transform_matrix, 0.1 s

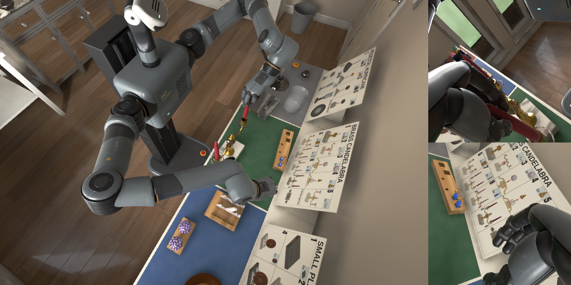R 600 -181 223, 0 0 -100, 71 70 0, 38, tips 17 20 123, 26 74 125, 6 74 125, -13 40 66. L 415 110 334, -3 -2 -100, 33 94 -3, 8, tips 17 -34 123, 25 -60 124, 6 -58 124, -14 -42 57. Base. Camera 539 -428 996, -21 40 -89, 88 47 0
right matrix: -0.704 0.710 0.000 0.600 0.710 0.704 0.002 -0.181 0.001 0.002 -1.000 0.223; gripper: 0.038; thumb: 0.017 0.020 0.123; index: 0.026 0.074 0.125; middle: 0.006 0.074 0.125; ring: -0.013 0.040 0.066
left matrix: -0.944 0.328 -0.029 0.415 0.328 0.944 -0.017 0.110 0.021 -0.025 -0.999 0.334; gripper: 0.008; thumb: 0.017 -0.034 0.123; index: 0.025 -0.060 0.124; middle: 0.006 -0.058 0.124; ring: -0.014 -0.042 0.057
base: 0.000 0.000 0.000

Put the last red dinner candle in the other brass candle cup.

right matrix: -0.704 0.710 0.000 0.600 0.710 0.704 0.002 -0.181 0.002 0.002 -1.000 0.223
left matrix: -0.944 0.328 -0.029 0.416 0.328 0.944 -0.017 0.110 0.022 -0.026 -0.999 0.329; gripper: 0.000; thumb: 0.018 -0.043 0.120; index: 0.025 -0.056 0.123; middle: 0.006 -0.054 0.123; ring: -0.013 -0.042 0.056
